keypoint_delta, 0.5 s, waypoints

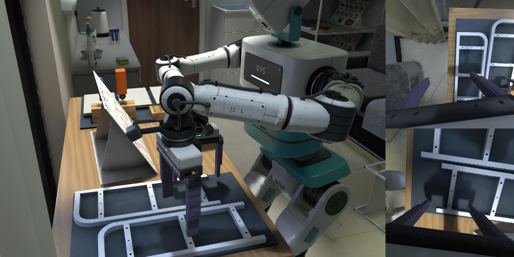R 13 627 975, 0 100 0, -97 0 -24, 128. L -28 488 623, 0 100 0, -41 0 91, 128. Base. Camera 675, 0 43 90, 100 0 0

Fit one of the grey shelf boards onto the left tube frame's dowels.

R477451554511493442506496468 L500500500 B500500500
